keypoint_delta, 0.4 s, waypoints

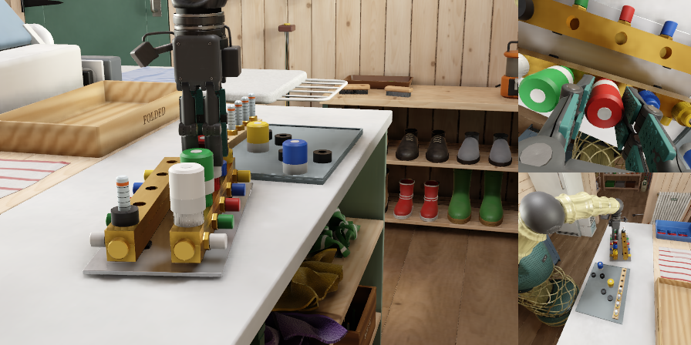R -75 241 936, 1 100 0, 10 0 100, 37. Camera 350, -1 28 96, 100 2 0

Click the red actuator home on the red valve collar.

R500518500504500536496500463
